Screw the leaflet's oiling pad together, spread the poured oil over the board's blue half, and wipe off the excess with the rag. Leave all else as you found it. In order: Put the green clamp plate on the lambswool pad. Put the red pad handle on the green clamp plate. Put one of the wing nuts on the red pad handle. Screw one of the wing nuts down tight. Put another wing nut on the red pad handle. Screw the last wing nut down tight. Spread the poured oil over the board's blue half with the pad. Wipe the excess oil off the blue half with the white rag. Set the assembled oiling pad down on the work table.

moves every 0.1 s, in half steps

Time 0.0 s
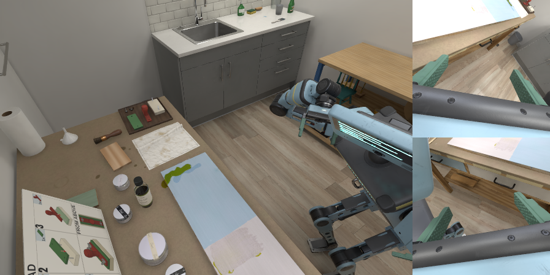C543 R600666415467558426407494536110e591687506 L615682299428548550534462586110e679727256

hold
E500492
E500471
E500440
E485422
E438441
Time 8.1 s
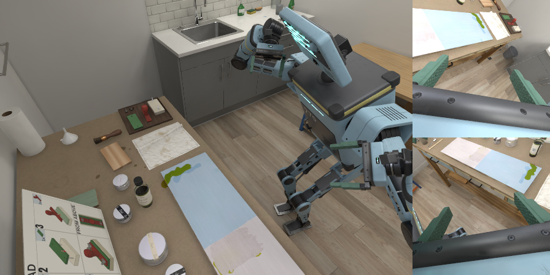C543 R556627478478558422403494523110e542649569 L587642365422548540522462590110e658687331

B513461509
B513461509
B514460509
B514460510
B514460510
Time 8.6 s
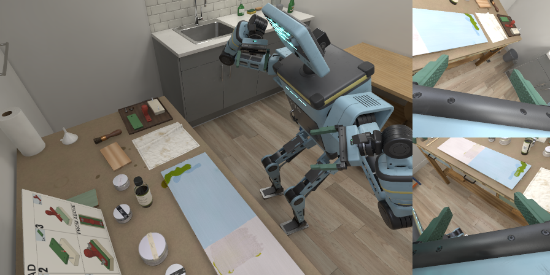C543 R543627494481558421402494520110e525649584 L578642382420548537519462590110e650687350

B514460510
B514460509
B514459509
B514459510
B514459510
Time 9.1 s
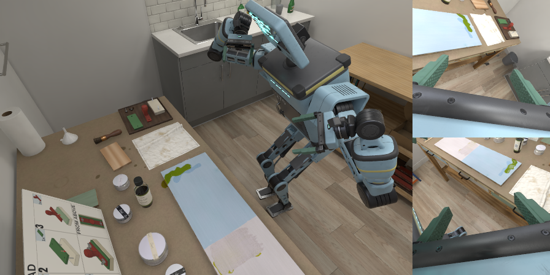C543 R529627510484558420401494516110e508649599 L568642399419548534516462591110e642687370

B514459510
B514460510
B514460510
B514460509
B514460509
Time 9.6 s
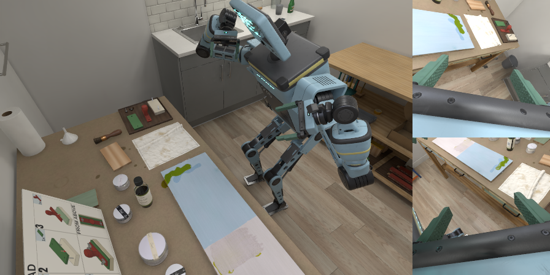C543 R514627524487558420401494512110e490649614 L557642416418548531512462592110e632687390

B514460510
B513460510
B513461509
B513461509
B513462509
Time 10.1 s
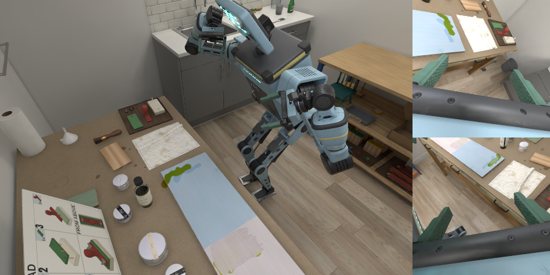C543 R499627539490558420401494509110e472649627 L547642432417548528509462592110e622687408

B513462509
B513463509
B513464509
B512464509
B512465508
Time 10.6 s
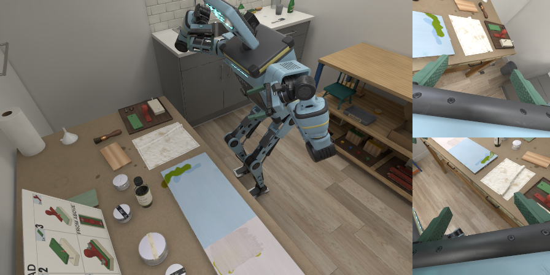C543 R486627550492558419400494506110e455649639 L537642445416548526506462592110e612687425

B512466508
B512467508
B511467508
B510468507
B510469507
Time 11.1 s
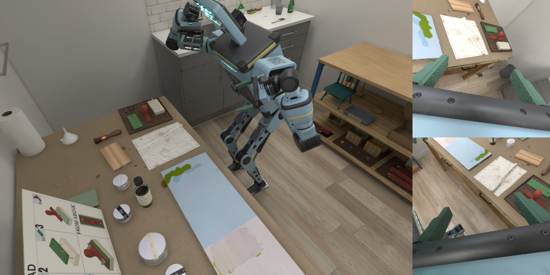C543 R472627563495558419400494502110e439649649 L526642459415548523503462592110e603687441

B510471507
B510472507
B510472507
B509473507
B509474506
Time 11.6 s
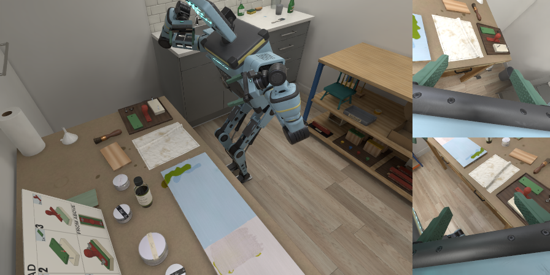C543 R461627571497558419400494500110e425649657 L518642468415548521501462592110e594687453

B508476506
B508477505
B508478505
B507479505
B506480505
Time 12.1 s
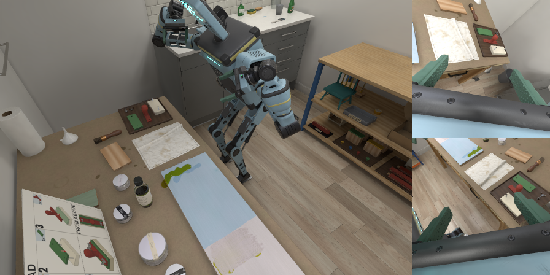C543 R451627578499558419400494498110e414649664 L510642477414548519499462592110e587687463

B506482504
B506484504
B506485504
B505486504
B504487503
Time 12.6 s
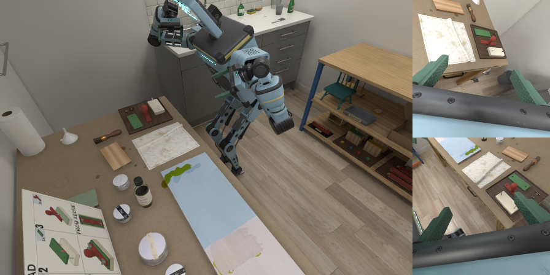C543 R443627584500558419400494496110e405649668 L504642484414548517497462592110e582687470

B504488502
B503490502
B503491502
B502493502
B502494502
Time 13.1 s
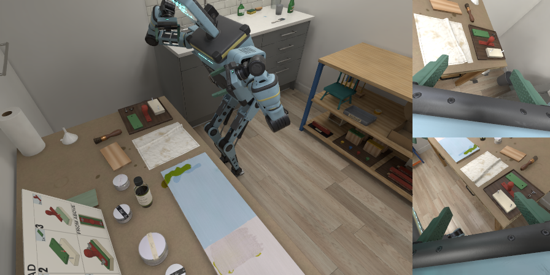C543 R439627587501558419400494495110e401649671 L501642487414548517497462592110e579687474

B502496501
B501497500
hold
hold
hold
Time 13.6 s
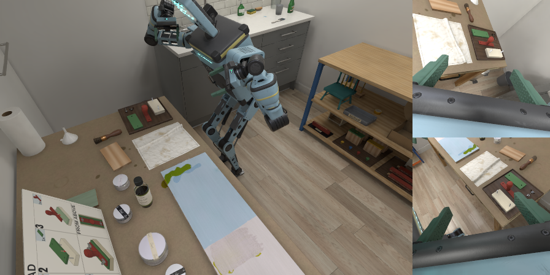C543 R439627588501558419400494495110e399649671 L500642488414548517496462592110e578687475

hold
hold
hold
R499502497500500500497 L496502498
R489516486500498500500 L479512493499500502500
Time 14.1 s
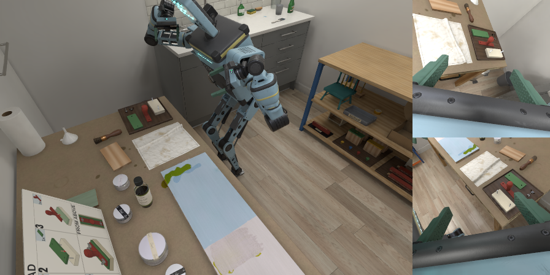C543 R438627588501558419400494495107e399649671 L500642488414548517496462592110e578687475

R476532471500494500495 L458524487497502503495
R460548457503490499500 L434536481497502503500
R450558446503488499495 L419544476496502505493
R448564441503488499500 L413548473495502506500
R446564440503488499495 L411548472495502506495
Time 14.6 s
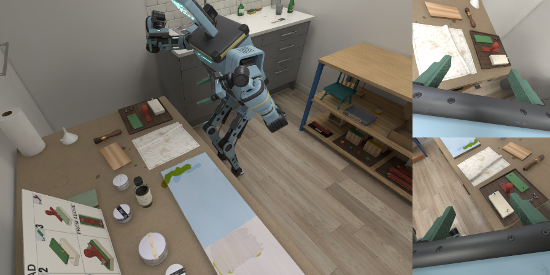C543 R428640575509560420401495486097e399663667 L482653482413546516499465594101e577689476

R446566440503488499500 L409548473493502506500
R448566441501488498495 L408546480490502502490
R451562444500488500500 L408540488487502499500e463468470
R452558447502488501495 L412534495484504497486e428500475
R454556448503488499500 L412528504480504495500e400520482
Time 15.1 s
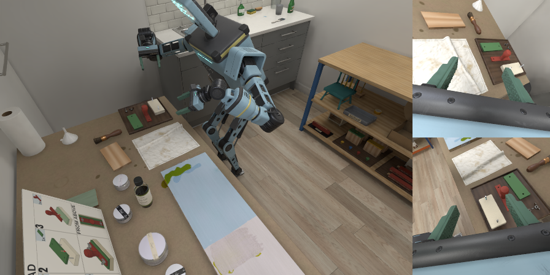C543 R414658560519562423404496473082e401675660 L457665477413547514502474597072e567684470

R452558447501490498500 L409524515478506490500e386518485
R450560446500490500496 L408520522475506486486e382506489
R449562443502488501500 L409518524473506487500
R448564441503488499495 L424514522475504488494
R448566441503488499500 L445512514483504490500
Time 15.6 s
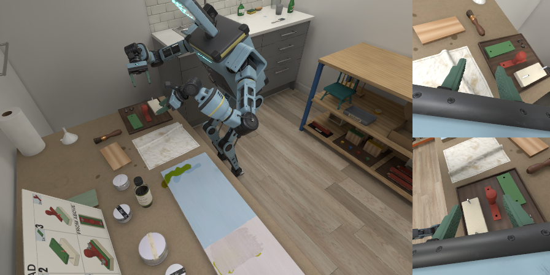C543 R400675544528563428407498462073e402680648 L433671483420559507506496600052e537686468

R448564441502488501495 L468506507489502495500
R448562441502488501500 L488502503496500498500
R450560442502488501495
R453556445502490501500
R459548455501492498500
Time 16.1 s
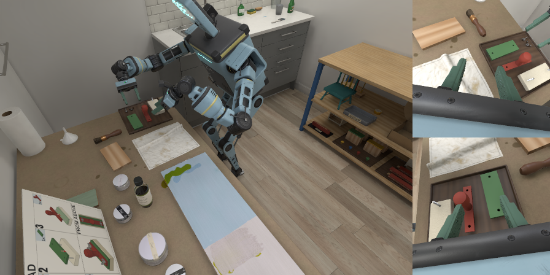C543 R388691530537564433412499452063e405679628 L429672484422562505507500600052e532685468

R469534466500494500500
R481520480500496500500
R491506491
hold
hold
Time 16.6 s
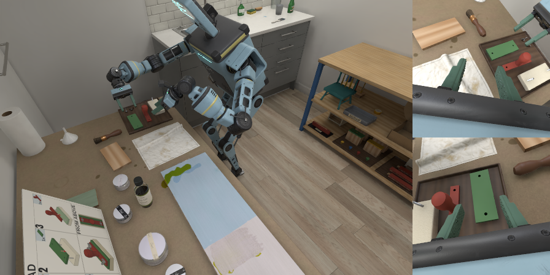C543 R382698523540564435415500448063e407675619 L429672484421562505507500600052e532685468

hold
R507516490501500503500
R512534479
R513546477
R508550482502502501500
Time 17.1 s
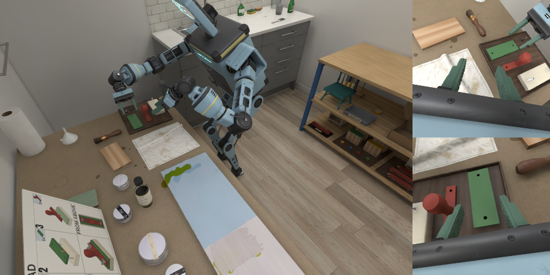C543 R384704520539565435415500448063e409677617 L429672483421562505507500600052e532685468

R505542489
R502530496
R500516500
hold
hold
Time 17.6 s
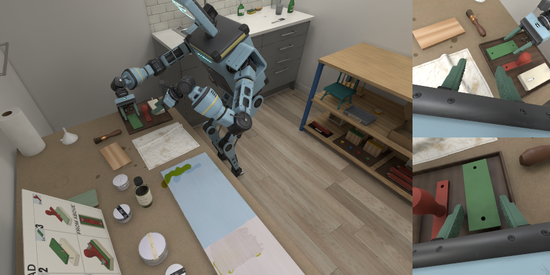C543 R385711519539565435414500449063e411679616 L429672484421562505507500600052e532685468

R500500500500500500460
R500500500500500500460
R500500500500500500460
R500500500500500500490
R500496500500500500490
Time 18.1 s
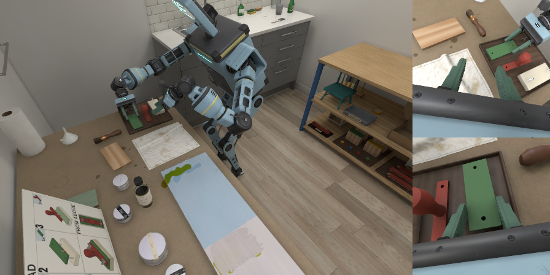C543 R385711519539565435414500449051e411679616 L429672484421562505507500600052e532685468

R500474500500500500490
R501448503
R510428511
R520420524
R533432544498500499500
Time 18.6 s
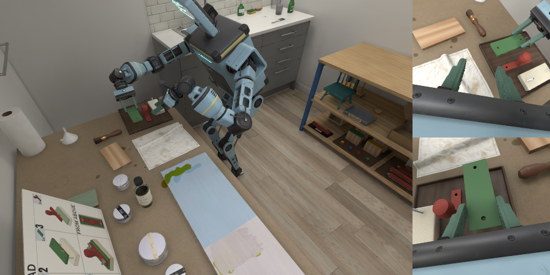C543 R386699520538566435414499449051e407676620 L429672483421562506507500600052e532685468

R547454561498502499500
R558478575e490544588
R563492582501502498500
R567500584501502498500
R565500583
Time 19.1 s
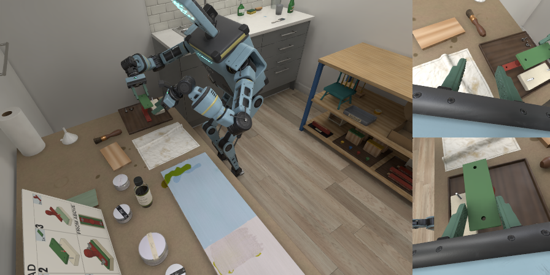C543 R402690541536565433413499451051e405686645 L429672484421562506507500600052e532685468

R553510566500500500500
R535520543
R519528522501500498500
R505528509
R499518502
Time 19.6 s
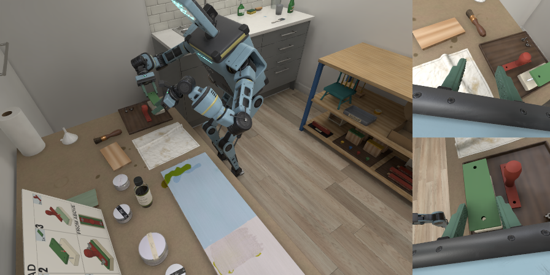C543 R411695552536565433412500452051e407691657 L429672483421562506507500600052e532685468

hold
hold
R501508498
R501512498498500499500
R500512500
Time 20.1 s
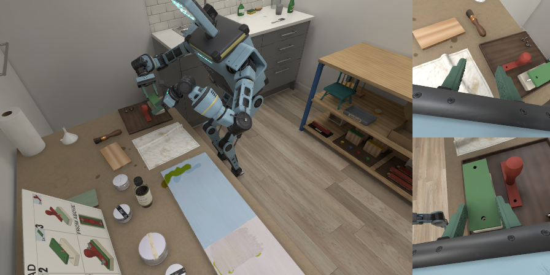C543 R411697552537565433412500452051e408692658 L429672484421562505507500600052e532685468

R500508500
R500510500
R500510500
R500506500
hold
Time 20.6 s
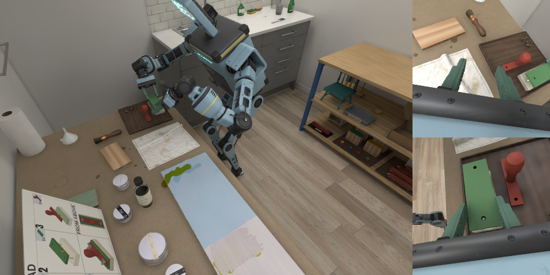C543 R411700552537565433412500452051e408693658 L429672484421562505507500600052e532685468

hold
R500514500 L491508520500494500500
R500526500 L478516543500486500500
R499528502 L466524564500478500500
R499524502500502500515 L458528576501474498500
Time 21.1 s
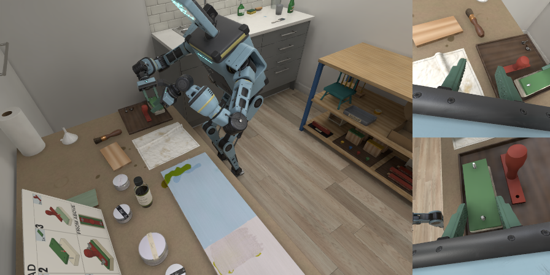C543 R411704552537565433412500452051e410695659 L425676492422562498497500600052e525688471

R500516500 L455532583501472498500
L455532583501470498500
L456534585501470498500
R499500502 L457534584501470498500e416492549
R497480505 L459532580500472500500e422462535
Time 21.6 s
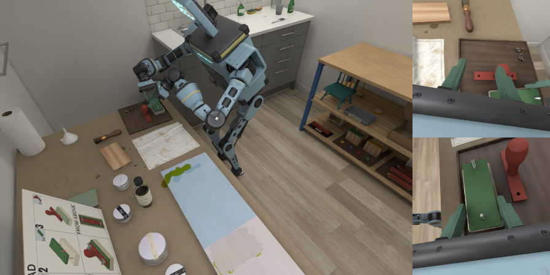C543 R411706552536565433412500452055e410696659 L414684513426564479473500596052e501692485

R492454512 L462530573500474500500e428452531
R481444531 L472524555501482498500e445460529
R476450546500498500500 L481518537501488498500e462470520
R478460543 L490508517e481482509
R483476532 L497502505
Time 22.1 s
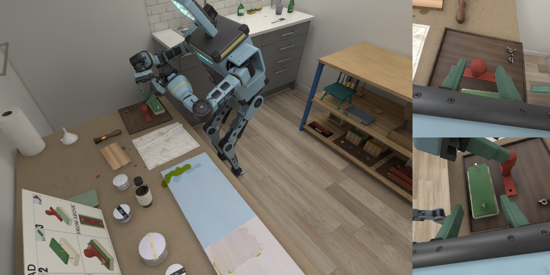C543 R406693561536565433412499452066e407690664 L405691528432565465455501589052e487682491

R491488515 L501500498500500500500
hold
L500500500
hold
L498502499
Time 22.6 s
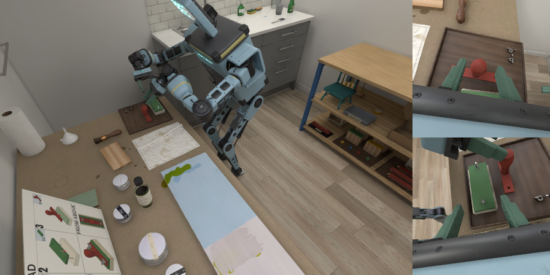C543 R405692562537565433412500452066e407689666 L405691528432565465455501589052e487682491

L487514494e503492495
L475528486501500498500e503482488
L474540484e502480486
L479546488501500498500e503486488
L487538494e503492493
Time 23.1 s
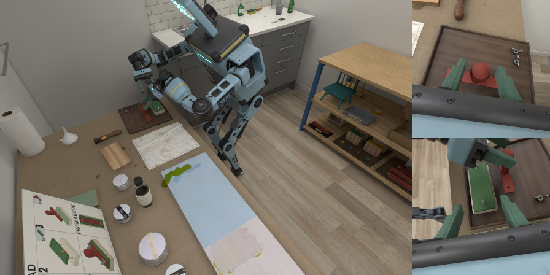C543 R405692562537565433412500452066e407689666 L400699525433565465454501589052e488679489

L496528498e505496494
L500516500e505500494
L500504500
hold
L500500500500502500460
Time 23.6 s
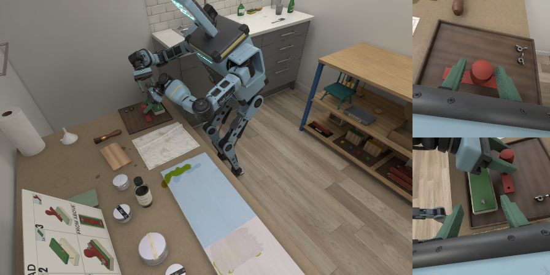C543 R405692562537565433412500452066e407689666 L400703525433565465454501589052e488678489

L500500500500502500460
L500500500500500500460
L500500500500500500465
L500496500
L500480500
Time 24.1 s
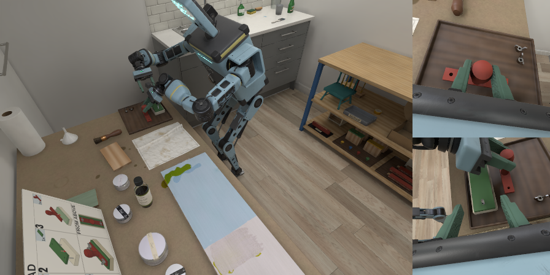C543 R405692562537565433412499452066e407689666 L400703525433565466455501589034e488678488

L502458501
L505440504500498500500e486460498
L511432514e482436496
L524444538500498500500e478420501
L538464560501496498500e473420512
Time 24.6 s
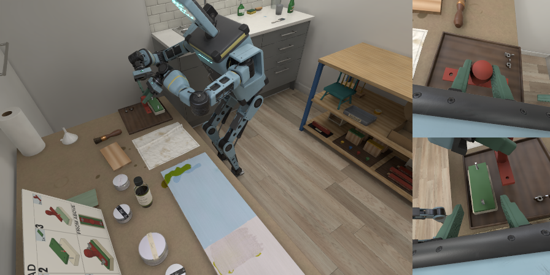C543 R405692562536565433412499452066e407688666 L402688529433565465454500589034e485665488

L544484567e470430521
L540498561498496499500e472444527
L529510542500496500500e480466524
L516514523e490484513
L506512507501500498500e496494505
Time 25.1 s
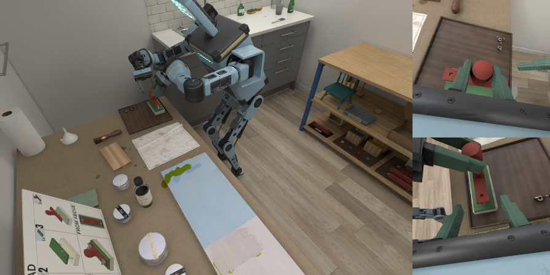C543 R405692562537565433412499452066e407688666 L411687543434565463451500587034e479652493

hold
L500498500
hold
L500500500
L499502502
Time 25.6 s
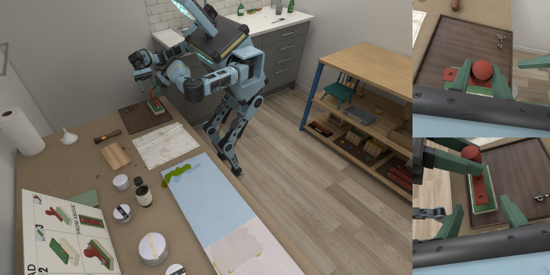C543 R405692562537565433412499452066e407689666 L411687543434566463451501587034e478652493

L497506501e498488504
L497508501e499482502
L500508500e499484502
L502510501e499494502
L500508500
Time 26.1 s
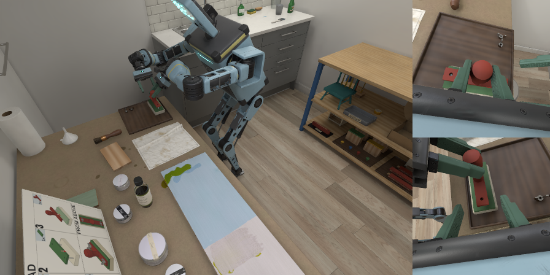C543 R405692562537565433412500452066e407689666 L411689543434566463451501587034e478649493

L500506500
hold
hold
L500514500
L500526500500500500520
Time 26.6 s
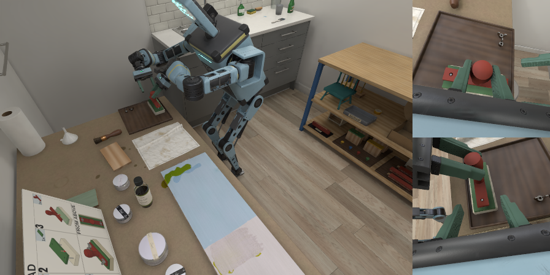C543 R405692562537565433412499452066e407688666 L411691543434566463451501587034e478650493

L500520500
hold
hold
hold
hold
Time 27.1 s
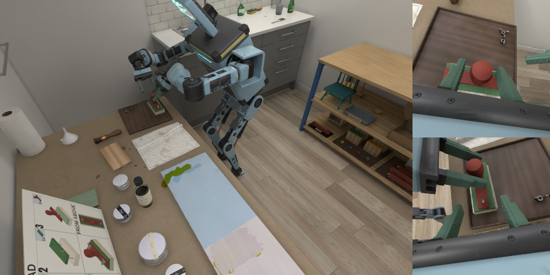C543 R405692562537565433412499452066e407688666 L411694543434566463451501587054e478652494

L502496501
L510478507
L513462510500500500497
L488466508505500494500
L453482501509500485497
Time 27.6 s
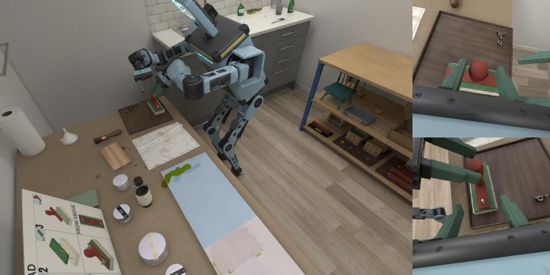C543 R405692562537565433412499452066e407688666 L412689544435566463452501587051e478649494

L425502492510502478500
L409518487512504475497
L406524485514504475500
L409524487515504478500
L416528487511502481500
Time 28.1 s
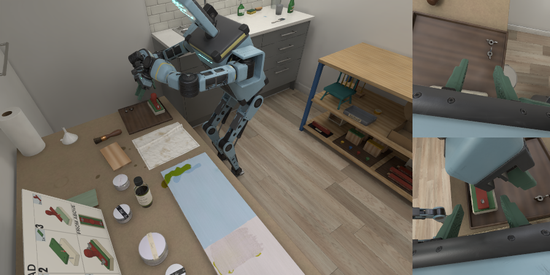C543 R405692562536565433412500452066e407688666 L391691542450582474454500589045e472651504

L424534489510502483497e467502566
L440530492509502486500e475498559
L457522493504502491500
L476514495503502495500
hold
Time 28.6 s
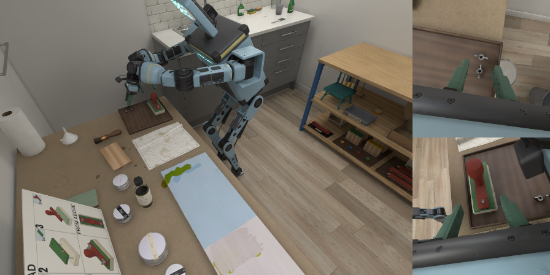C543 R405692562537565433412500452066e407689666 L374699539462591482455499589042e466651518

hold
L487516494
L475534488
L473544487
L476546489
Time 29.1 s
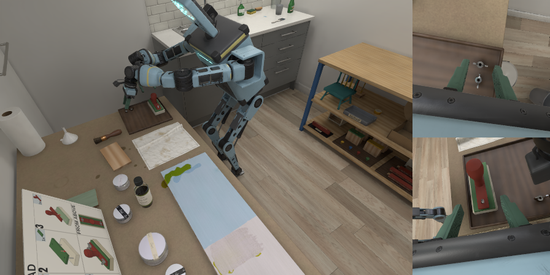C543 R405692562537565433412500452066e407689666 L371704538462591482455499589042e464655523

L485540493
L496530498
L500516500
hold
hold
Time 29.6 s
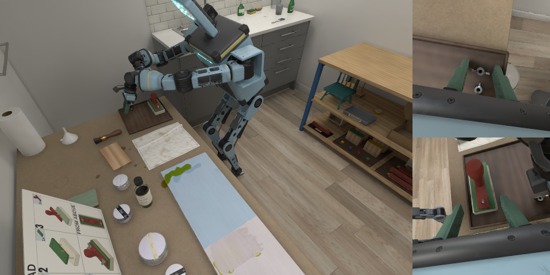C543 R405692562537565433412499452066e407689666 L368712536462591482455499589042e464658526

L500500500500500500460
L500500500500500500460
L500500500500500500460
L500500500500500500490
L500496500500500500490
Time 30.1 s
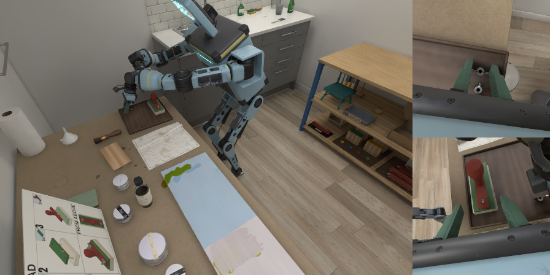C543 R405692562537565433412499452066e407689666 L368712536462591482455499589030e464658526

L500478500500500500490
L503456499
L512436497500504500500
L526428497500510500500
L545430494500516500500
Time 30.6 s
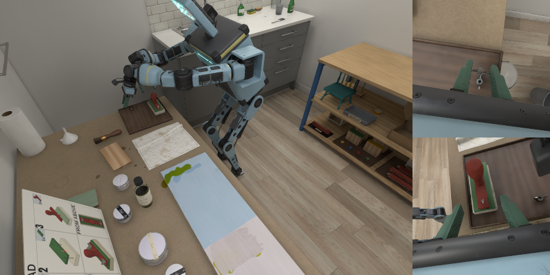C543 R405692563537565433412500452066e407689666 L371699536460590483459499591030e465652520

L562442494500522500500
L579464492501530498500
L588486490501534498500
L593500490501534498500
L592504492501534498500
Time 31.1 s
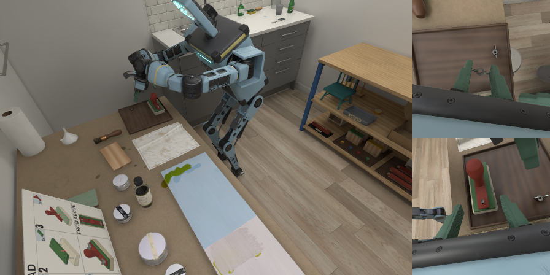C543 R405692562537565433412500452066e407689666 L392690534456590495485499599030e478649493

L592504492501536498500
L592504492501536498500
L590504491501534498500
L585504493501532498500
L562512494501524498500
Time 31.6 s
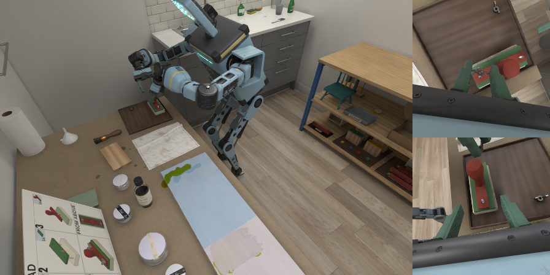C543 R405692562537565433412499452066e407689666 L416690532456590508516499599030e496652476

L539522496501516498500
L518528499
L504526500500502500500
L500518500
hold
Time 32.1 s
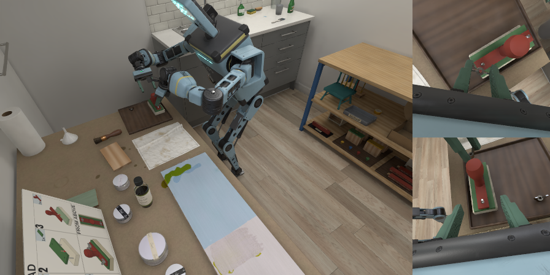C543 R405692562537565433412500452066e407689666 L421696531457590512523498597030e500655473

hold
hold
L493502506499500497500
L487506509498500495500
L487508509498500495500
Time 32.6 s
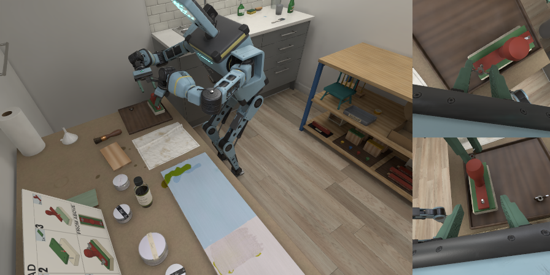C543 R405692562537565433412499452066e407689666 L420696532459591511523499597030e498655474

L488506508500500496500
L494504504499500497500
L497502501
L500502500
L500506500
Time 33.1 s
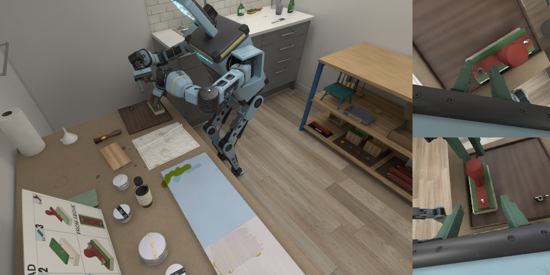C543 R405692562537565433412499452066e407689666 L418697533461592510523499597030e496655476

L500512500
L500512500
L500508500
hold
hold
